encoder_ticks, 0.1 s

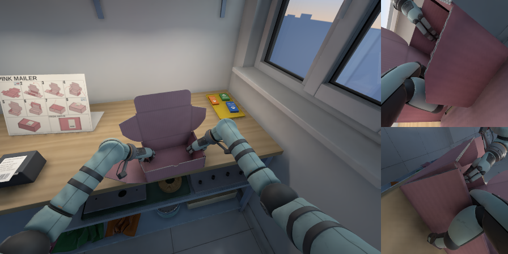R joints 52 15 -9 57 84 -89 -67, 618 -104 820, 37 6 -93, -14 99 0, 36, tips 13 15 104, 18 65 105, 3 64 105. L joints 43 26 -26 78 72 -67 -30, 598 117 814, 32 4 -95, -35 93 -8, 0, tips 15 -37 102, 16 -46 104, 5 -46 104. Torso joints 243. Base. Head -7 33. Camera 144 -11 1378, 76 -10 -65, -12 -99 1
2645,2216,1941,2692,3007,1030,1290,36,13,15,104,18,65,105,3,64,105,2540,2343,1757,2931,2869,1283,1703,0,15,-37,102,16,-46,104,5,-46,104,243,0,0,2048,1969,2424

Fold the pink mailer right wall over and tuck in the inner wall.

2634,2213,1943,2695,2992,1059,1259,36,13,15,104,18,63,106,3,63,105,2540,2335,1753,2907,2866,1294,1686,0,18,-64,86,16,-26,93,4,-38,100,242,0,0,2048,1969,2424
